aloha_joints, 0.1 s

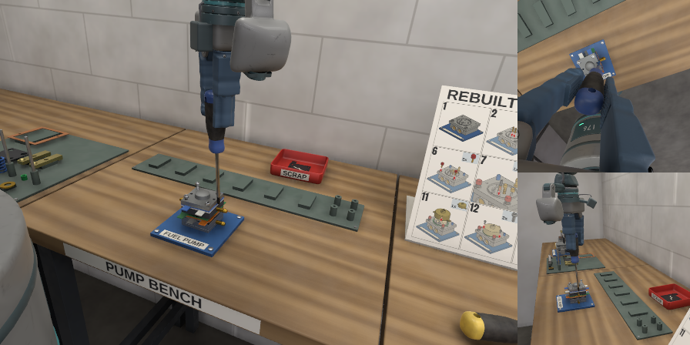R joints 27 15 124 1 41 -168, 408 -189 216, 0 1 -100, -63 -77 -1, 31. Torso joints 291. Base. Camera -52 -417 372, 85 30 -43, 36 -93 7
[0.469, 0.255, 2.160, 0.011, 0.722, -2.932, 0.34, 0.291, 0.000, 0.000, 0.000]

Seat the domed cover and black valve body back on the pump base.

[0.471, 0.257, 2.157, 0.019, 0.728, -2.942, 0.00, 0.291, 0.000, 0.000, 0.000]
